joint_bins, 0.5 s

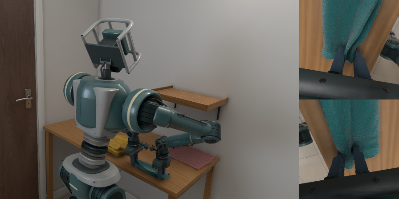R joints 72 37 -119 115 -132 62 2, 334 -135 20, 13 2 -99, 99 4 13, 19. L joints 44 28 -88 110 37 -85 -4, 328 66 19, 14 0 -99, -99 -4 -14, 18. Torso joints 469. Base. Camera -679 -835 754, 75 62 -24, 65 -76 8

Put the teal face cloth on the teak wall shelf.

128 129 128 129 127 128 128 29 128 127 128 128 128 126 129 28 128 128 128 128
